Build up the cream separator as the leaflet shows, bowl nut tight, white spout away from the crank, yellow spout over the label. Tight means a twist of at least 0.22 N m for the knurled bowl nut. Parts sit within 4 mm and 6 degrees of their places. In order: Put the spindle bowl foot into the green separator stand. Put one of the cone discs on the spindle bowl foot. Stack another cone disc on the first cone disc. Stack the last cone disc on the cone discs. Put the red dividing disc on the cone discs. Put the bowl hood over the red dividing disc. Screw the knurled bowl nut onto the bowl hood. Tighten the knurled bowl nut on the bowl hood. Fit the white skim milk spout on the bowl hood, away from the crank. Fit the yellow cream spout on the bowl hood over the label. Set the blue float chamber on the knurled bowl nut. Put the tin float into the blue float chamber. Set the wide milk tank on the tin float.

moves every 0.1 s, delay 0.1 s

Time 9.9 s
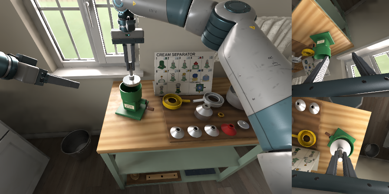C542 R477576379500600500401500489015e551521336 L419573347530571564409500542080e335534250

hold
hold
hold
hold
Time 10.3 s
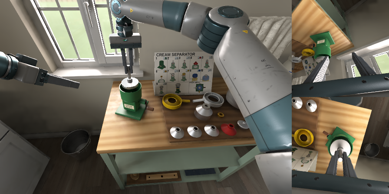C542 R476580380500600500401500489015e549523337 L419572347530571564409500542080e335534249

hold
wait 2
R503498498
hold
hold
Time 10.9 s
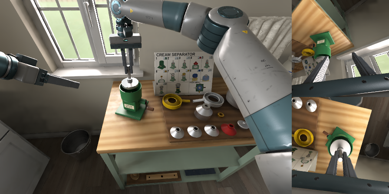C542 R476580380500600500401500489015e549523337 L419572347530571564409500542080e335534249

hold
hold
R502500499
R501503499
R501511499
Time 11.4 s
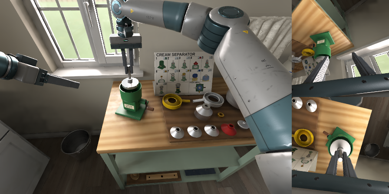C542 R476580380500600500401500489015e550523337 L419572347530571564409500542080e335534250

R501519499
R502527499
R502532499
R501531499
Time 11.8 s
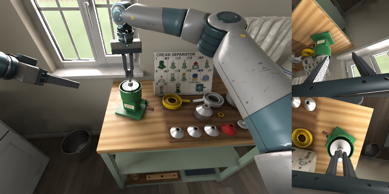C542 R476587380500600500401500489015e550526338 L419572347530571564409500542080e335534250

R501527498
R501520499
R501515498
R502509498
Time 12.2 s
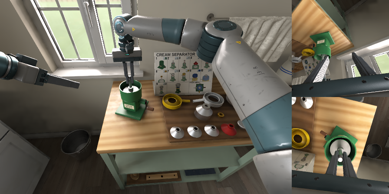C542 R476595380500600500401500489015e551531339 L419572347530571564409500542080e335534249

hold
hold
R501500499
hold
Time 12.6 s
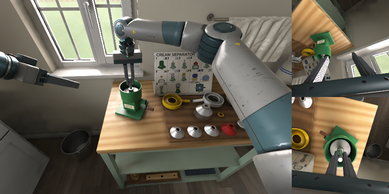C542 R476597380500600500401500489015e552532340 L419572347530571564409500542080e335534250

hold
R501501499500500500521
hold
hold
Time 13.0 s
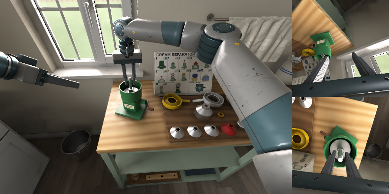C542 R476597380500600500401500489036e551532340 L419572347530571564409500542080e335535250

hold
R501497499
R501490499
R501480499
R501471499
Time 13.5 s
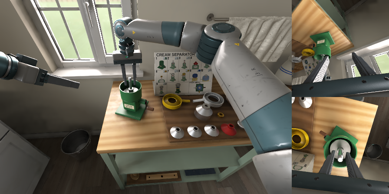C542 R476597380500600500401500489036e551532340 L419572347530571564409500542080e335534250

R503465497
R510464492
R520466485e519479494
R536474475
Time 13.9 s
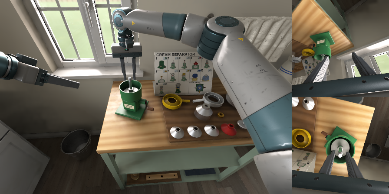C542 R476588380500600500401500489036e551528338 L419572347530571564409500542080e335534250

R549485465
R557500459
R559515456499500500503
R557528457
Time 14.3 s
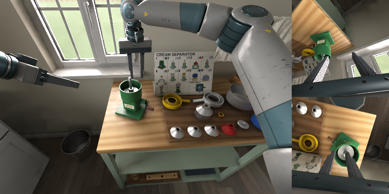C542 R488582371500600501401500489036e566522336 L419572347530571564409500542080e335534250

R554538459499500500505
R552545461e558521490
R551549462499500500504
R550550462
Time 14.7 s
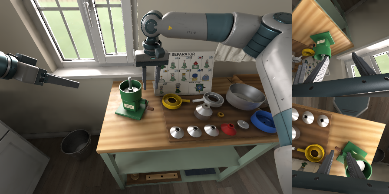C542 R504592359500600501401500489043e586527334 L419572347530571564409500542080e335535250

R549550462499500500503
R549550463
R548550464
R546549465
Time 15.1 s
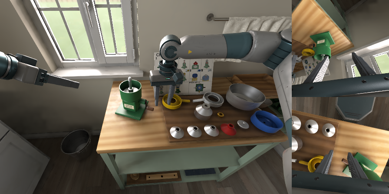C542 R519608348500600501401500489050e602535329 L419572347530571564409500542080e334535250

R544547466e540528480
R539543470e534525481
R532538475e529521483
R523530482
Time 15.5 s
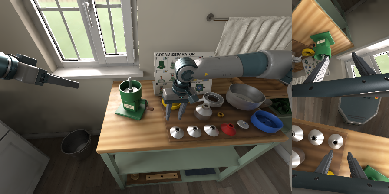C542 R532623338500600500401500489050e615544323 L419572347530571564409500542080e334535250

R515523487
R509514492
hold
hold
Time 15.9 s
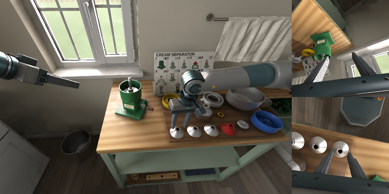C542 R538631334499600500401500489050e621548319 L419572347530571564409500542080e334535250

hold
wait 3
R500500500
R499500500
hold
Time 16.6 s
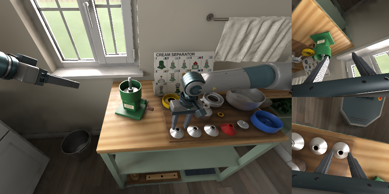C542 R538632333500600500401500489050e621549319 L419572347530571564409500542080e334535250

hold
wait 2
R500501499
R500504499
R500509499
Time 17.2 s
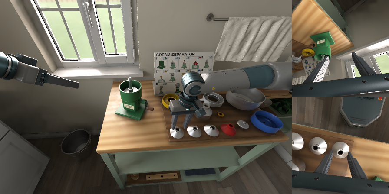C542 R538632333500600500401500489050e621549320 L419572347530571564409500542080e334535250

R500513499
R500514499
R501513499
R501509499
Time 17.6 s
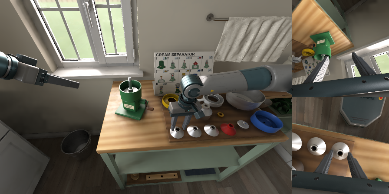C542 R538635333500600500401500489050e620551320 L419572347530571564409500542080e334535250

hold
hold
R500500499500500500460
R500499499500500500460
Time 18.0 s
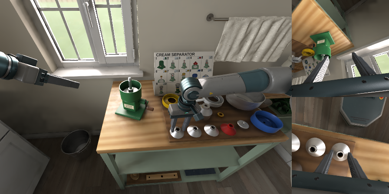C542 R538638333500600500401500489050e620553320 L419572347530571564409500542080e334535250

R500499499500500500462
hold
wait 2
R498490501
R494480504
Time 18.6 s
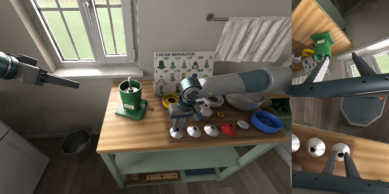C542 R538638333500600500401500489027e620553320 L419572347530571564409500542080e334535250

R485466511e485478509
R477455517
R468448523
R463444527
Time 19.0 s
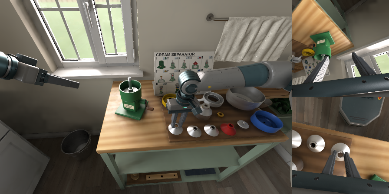C542 R535630336500600500401500489028e617548322 L419572347530571564409500542080e334535250

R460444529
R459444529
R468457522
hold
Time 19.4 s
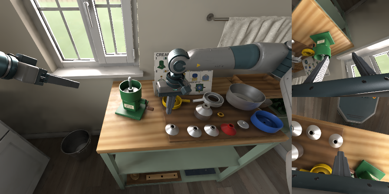C542 R523613345500600500401500489000e606538328 L419572347530571564409500542080e334534250

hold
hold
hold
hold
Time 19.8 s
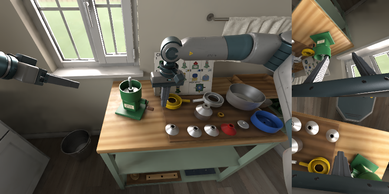C542 R518607348500600500401500489000e601535330 L419572347530571564409500542080e335534250

R501500499500500500510
R505506496
R510514492500500500521
R518526487
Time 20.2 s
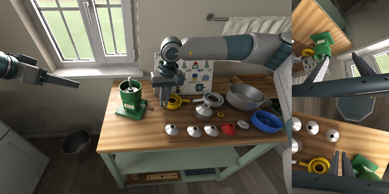C542 R518607348500600500401500489010e601535330 L419572347530571564409500542080e335535250

R525535482500500500519
R529542480
R529544479
R526541481e524522489
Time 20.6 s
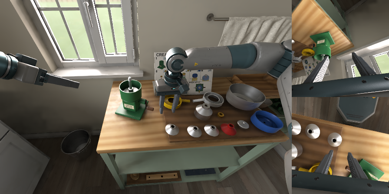C542 R524616344500600500401500489050e607541327 L419572347530571564409500542080e334535250

R521536483
R516529487
R510521491
R506513495
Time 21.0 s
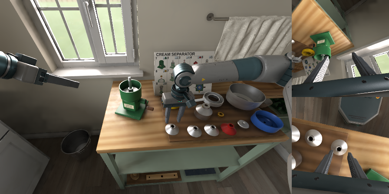C542 R531628339500600500401500489050e614547324 L419572347530571564409500542080e334534250

hold
hold
hold
hold
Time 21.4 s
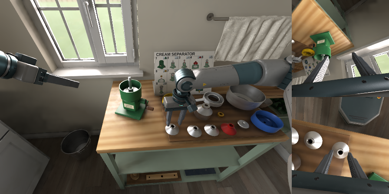C542 R532631338500600500401500489050e615549324 L419572347530571564409500542080e334534250

R501502499
R501505499
R501510499
R500513499
R500514499
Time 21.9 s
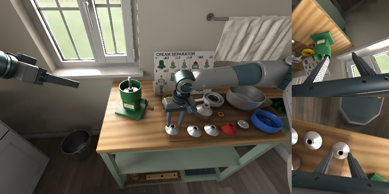C542 R533633338500600500401500489050e615550324 L419572347530571564409500542080e334534250

R500512499
R501508499
hold
hold
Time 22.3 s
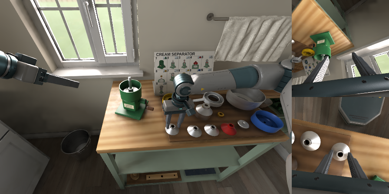C542 R532637338500600500401500489050e615552324 L419572347530571564409500542080e334534250

R501500499500500500460
R501500499500500500460
R500500499500500500471
hold
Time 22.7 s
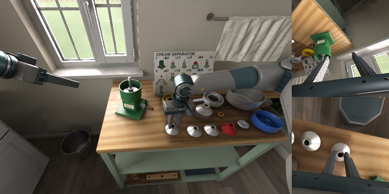C542 R532637338500600500401500489026e615552324 L419572347530571564409500542080e334534250

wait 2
R498491501
R495481504
R487467510
R480456515
R472449520e474470513
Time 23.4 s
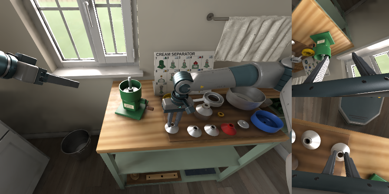C542 R531633339500600499401500489026e613550325 L419572347530571564409500542080e334534250

R467445523e469466514
R464444526
R463443527
R462443527
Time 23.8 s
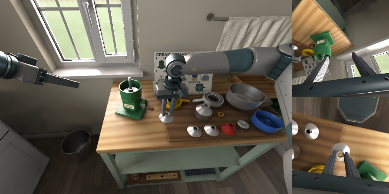C542 R522618346500600499401500489026e605541329 L419572347530571564409500542080e334534250

R462444527
R461444527
R461444528
R461444528e453471507
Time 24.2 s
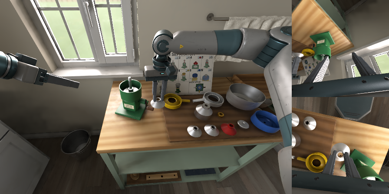C542 R510601355500600499401500489026e592532333 L419572347530571564409500542080e335534250

R461445529e451472505
R458450530e447474504
R455456532
R453467534
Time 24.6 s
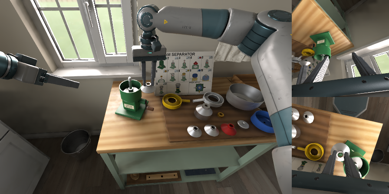C542 R498584364500600499401500489026e578524335 L419572347530571564409500542080e335534250

R452479535
R456491532
R462500528
R473506520
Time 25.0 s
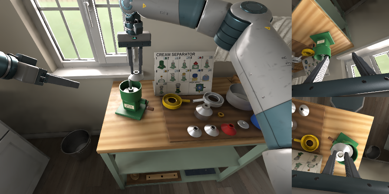C542 R484576374500600498401500489026e559521336 L419572347530571564409500542080e335534250

R483509514
R491507507
R497504503
hold
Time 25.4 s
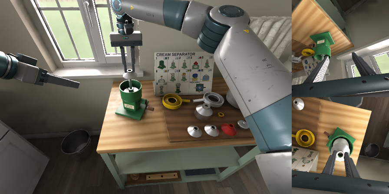C542 R476578380500600499401500489026e549523337 L419572347530571564409500542080e335534250

hold
hold
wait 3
R503499498
hold
